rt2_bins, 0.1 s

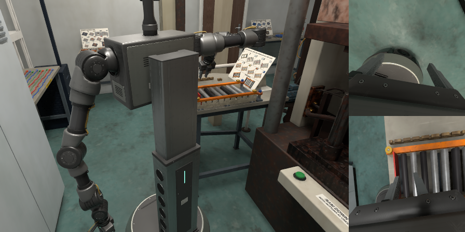R 267 -540 1054, 41 -10 -91, -26 -97 0, 34. L -21 384 471, 0 0 -100, 98 18 0, 110. Base. Camera -792 514 1549, 70 -53 -48, -61 -79 -2

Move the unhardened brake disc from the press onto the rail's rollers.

0 128 128 128 128 128 127 177 128 128 128 128 128 128 0 109 128 116
